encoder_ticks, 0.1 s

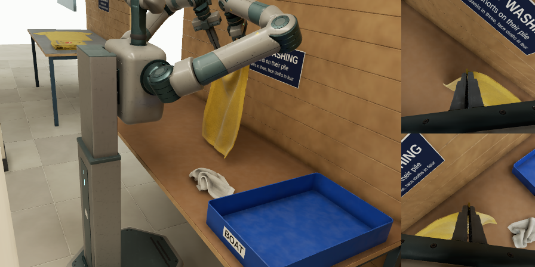R joints 124 35 -79 124 -80 100 -45, 507 -130 1317, 51 0 -86, -61 -71 -36, 4. L joints 123 35 -79 125 99 -99 135, 507 126 1310, 52 0 -86, 60 -71 36, 3. Torso joints 743. Base. Camera -459 -1356 1611, 48 78 -40, 87 -49 8
3459,2450,1154,3455,1133,3181,1531,4,3453,2445,1151,3466,3171,921,3586,3,743,0,0,2048

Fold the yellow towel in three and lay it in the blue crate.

3497,2447,1170,3432,1128,3194,1514,0,3490,2440,1167,3442,3169,904,3569,0,744,0,0,2048
